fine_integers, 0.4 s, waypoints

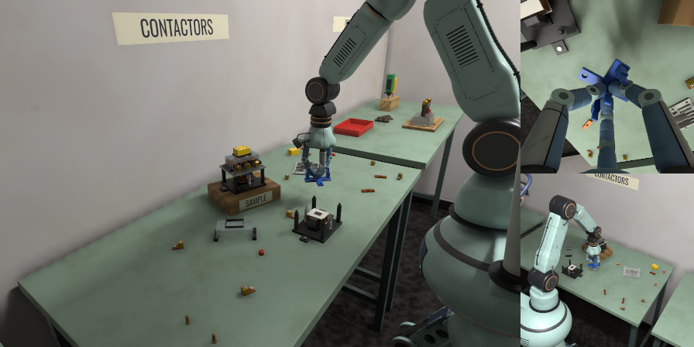R 402 -37 103, 1 0 -100, 67 -75 1, 6, tips 0 -10 146, 10 5 146, -10 6 146. Base. Camera 3 807 512, 54 -74 -41, -81 -58 -3
40216,-3744,10285,29284,11156,168,576,0,-984,14578,967,511,14644,-1049,551,14602,0,0,0

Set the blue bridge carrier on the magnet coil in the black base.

35864,4523,11819,24945,19161,163,467,0,554,13708,-1210,-678,13154,1044,-537,13209,0,-9,-1
